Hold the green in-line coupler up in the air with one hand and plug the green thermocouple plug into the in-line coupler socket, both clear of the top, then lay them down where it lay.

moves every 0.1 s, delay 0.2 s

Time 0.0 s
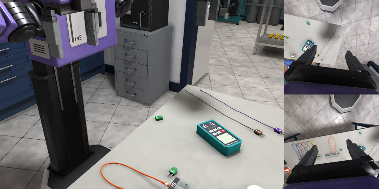C527 R463539385500600500556500583094e386517377 L554540458500600500556500583094e515479532

hold
R501501500500496500500 L499502499501499501500
R503504499500491500500 L497505498501498502500
R508508498500480500500 L492511495503495505500
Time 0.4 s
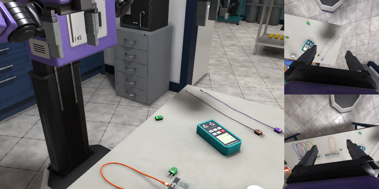C527 R463539384500600500556500583094e386517377 L554540458500600500556500583094e515479532

R513513496500468500460 L488518491505492508460
R517517495500457500460 L484524488506489510460
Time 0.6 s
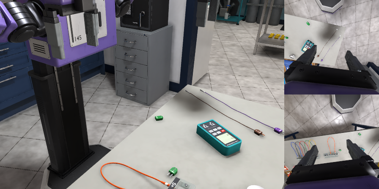C527 R464540384500600500551500586094e387517377 L553541458498600501555500584094e515479532

R520520493500452500460 L483527486506488511474
R521521493500451500484 L481527485505488512500
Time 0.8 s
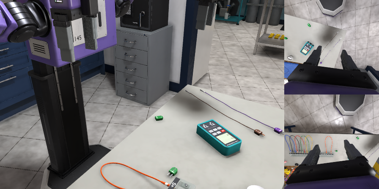C527 R466542384500600500531500595064e388517376 L551544456493600504550500587054e515480529

R522521494500450500500 L480527485505488513500
R522521494500450500500 L480526484505488513500
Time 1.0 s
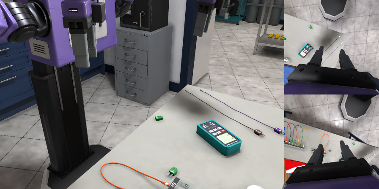C527 R470546382500600500501500600054e390516376 L548549454486599507543500590039e516482524

R523521493500450499500 L480527484504489512500
R523521493500451499500 L480526483504489512500
